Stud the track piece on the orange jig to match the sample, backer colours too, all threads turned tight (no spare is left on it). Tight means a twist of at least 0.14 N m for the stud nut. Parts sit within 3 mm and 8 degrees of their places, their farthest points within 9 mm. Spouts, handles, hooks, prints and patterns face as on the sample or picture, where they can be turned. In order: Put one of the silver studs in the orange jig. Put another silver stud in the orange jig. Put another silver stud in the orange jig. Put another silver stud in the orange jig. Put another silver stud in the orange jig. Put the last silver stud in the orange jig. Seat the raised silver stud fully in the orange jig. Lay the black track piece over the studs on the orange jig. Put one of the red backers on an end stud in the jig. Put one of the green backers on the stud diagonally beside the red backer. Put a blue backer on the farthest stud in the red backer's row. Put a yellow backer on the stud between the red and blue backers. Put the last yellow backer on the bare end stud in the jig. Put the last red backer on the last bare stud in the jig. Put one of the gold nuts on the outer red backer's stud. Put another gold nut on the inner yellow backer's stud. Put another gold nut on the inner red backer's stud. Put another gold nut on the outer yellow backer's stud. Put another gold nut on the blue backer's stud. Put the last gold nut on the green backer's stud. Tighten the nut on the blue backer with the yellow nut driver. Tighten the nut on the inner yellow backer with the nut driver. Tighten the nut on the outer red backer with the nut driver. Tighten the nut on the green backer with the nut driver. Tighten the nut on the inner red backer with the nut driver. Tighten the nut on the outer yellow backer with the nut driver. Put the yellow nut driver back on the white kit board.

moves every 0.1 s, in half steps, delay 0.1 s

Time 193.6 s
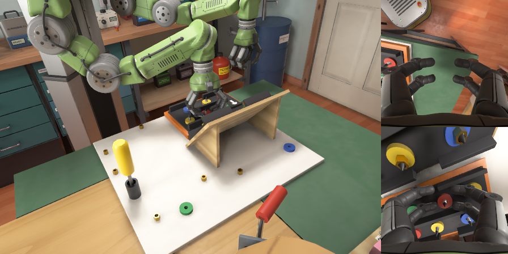C536 R501620430503599485402500481031t518474630i518522629m482524630r482476630e425579434 L543607495500600499576500566032t518524630i518476630m482475630r482524630e470556517

R502450492500498500500t500499501i500505501 L512494542t500499499i500505498m500505498r500495498
R508436477500496500500i500501500 L507494526t500500501i500501500m500501500r500499500
R517434452503490501500 L502496512t500497500i500503499m500503499r500497499
R525436429503486501500 Lt500499501i500498502m500498502r500502502
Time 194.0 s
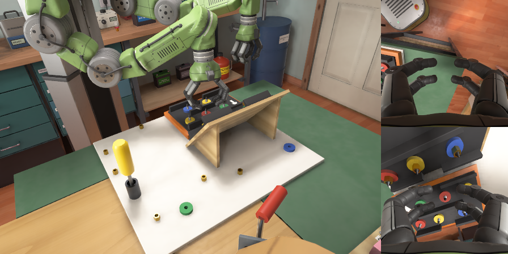C536 R502609427503599485402500479041t518472631i518529631m482528630r482472631e427574433 L546606502500600499575500566029t518524630i518479630m482478629r482521629e471555519

R530440414503482501500 Li500498501m500499501r500502501
R533440411503482501500
R533442411503482501500
R534444413503482501500
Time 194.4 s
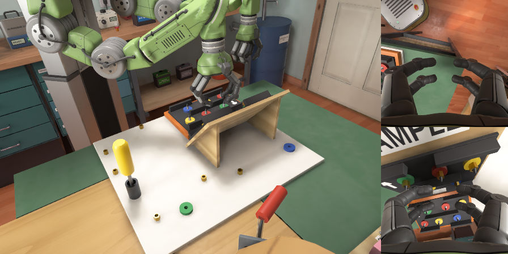C536 R509597410504599488406500467040t518472631i518528630m482528630r482472631e435565429 L546606503500600500576500566030t518523631i518477631m482478630r482523631e471555519

R535450412503482501500 L498498501
R536456409503482501500
R536468404503482501500
R536482404505480502500
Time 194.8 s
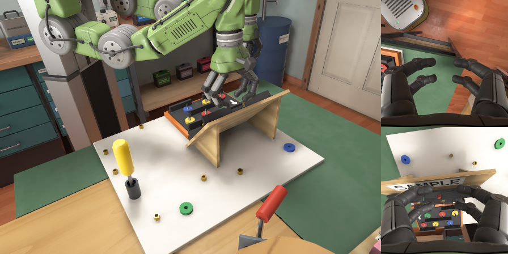C536 R517587391504600492411500455040t518472631i518528630m482528630r482472631e446555421 L546606503500600500576500566030t518523631i518477631m482478630r482523631e471555519

R531514412505480502500
R524548425504478503500
R512580443504478503500
R502596462503478501500
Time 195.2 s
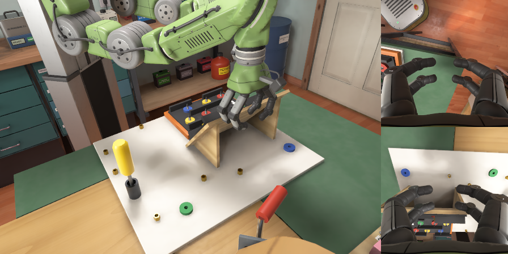C536 R523593373501600497419499442040t518472631i518528630m482528630r482472631e456551410 L546606502500600500576500566030t518523631i518477631m482478630r482523631e471555519

R495606478503480501500
R492606486503482501500e493522495 Le503502498
R492598493502486499500e493518499
R493586499499490498500
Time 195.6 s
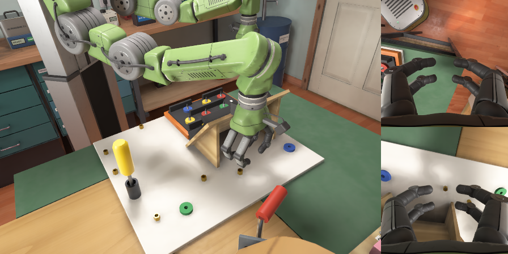C536 R523614367500600500428500431040t518472631i518528630m482528630r482472631e456557406 L546606502500600500576500566030t518523631i518477631m482478630r482523631e471555519

R495564503
R497538504
R497518504
R497508504500500500500
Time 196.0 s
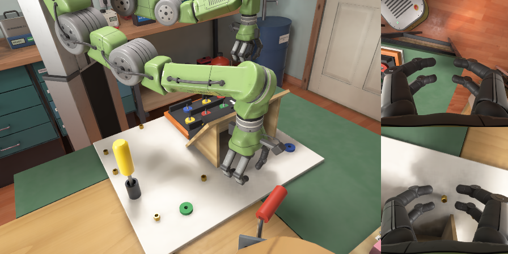C536 R522626367500600500430500429040t518472631i518528630m482528630r482472631e455561406 L546606502500600500576500566030t518523631i518477631m482478630r482523631e471556519

hold
hold
hold
R500510500500504500500t500506500i500495500m500495500r500505500
R500520500500506500500
